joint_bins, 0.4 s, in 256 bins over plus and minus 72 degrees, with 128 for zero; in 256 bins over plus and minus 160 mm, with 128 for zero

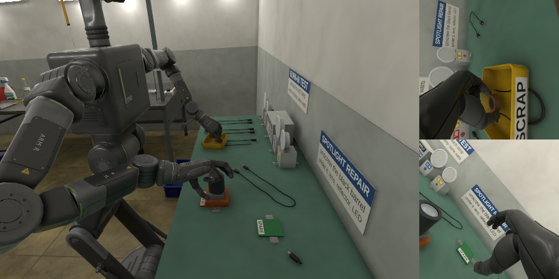R joints 14 66 -64 136 -41 -47 79, 357 -172 160, 61 8 -79, 69 44 58, 80, tips 15 0 124, 24 94 125, 6 95 126, -10 40 66, -21 40 59. L joints 20 89 -81 110 -65 -19 91, 301 434 31, 44 33 -84, -60 80 0, 21, tips 15 -21 124, 15 -69 125, 7 -45 62, -10 -42 56, -22 -42 51. Torso joints 396. Base. Camera 428 -756 587, -13 90 -42, 99 12 -6

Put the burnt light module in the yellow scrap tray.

128 128 128 128 128 128 128 213 128 128 128 128 128 128 128 128 128 128 128 128 128 128 128 127 126 128 126 126 127 130 22 128 133 129 127 123 129 128 128 128 128 128 128 128 128 128 128 128 128 128
